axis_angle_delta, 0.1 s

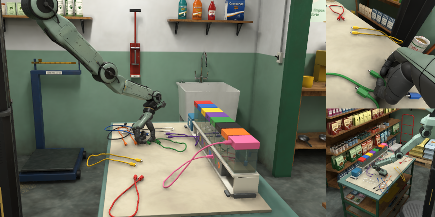R 561 63 10, 17 -35 -92, -97 -21 -10, 2, tips 22 41 129, 24 72 129, 8 52 89, -13 48 79. Base. Camera 31 -1440 595, 37 90 -24, 93 -37 2

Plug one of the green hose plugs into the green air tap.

position: 0.1 0.0 -0.4; rotation: 0.25 -0.97 -0.03 0.4; gripper: 0.0; thumb: 0.0 0.4 0.0; index: 0.0 -0.3 0.2; middle: 0.0 0.0 0.0; ring: 0.0 0.0 0.0
base: 0.0 0.0 0.0
